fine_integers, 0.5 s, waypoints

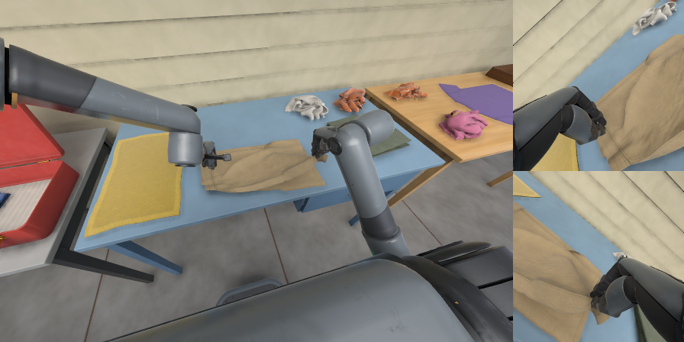R 481 -328 957, 6 0 -100, 100 0 6, 0, tips 15 38 124, 24 50 125, 6 51 125, -13 48 121. L 544 36 925, 5 -1 -100, -99 13 -5, 0, tips 16 -42 123, 24 -53 125, 6 -52 125, -13 -52 121. Base. Head -14 52. Camera 123 -19 1389, 60 -15 -78, -25 -97 0
48119,-32826,95667,21918,21917,636,0,1488,3786,12359,2371,4991,12476,560,5094,12454,-1263,4773,12098,54382,3598,92499,-20517,23369,-660,0,1614,-4172,12290,2401,-5312,12503,560,-5165,12459,-1306,-5247,12088,0,0,0,-2498,9011

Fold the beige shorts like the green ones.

48114,-32837,95685,21919,21917,634,0,2036,6754,10977,2178,3165,11699,560,4216,12017,-1298,4763,12099,53726,4862,89784,-20801,23315,-321,3727,1615,-1976,12352,2610,-7408,12514,560,-7313,12453,-1533,-7278,12072,1,-4,0,-2498,9011
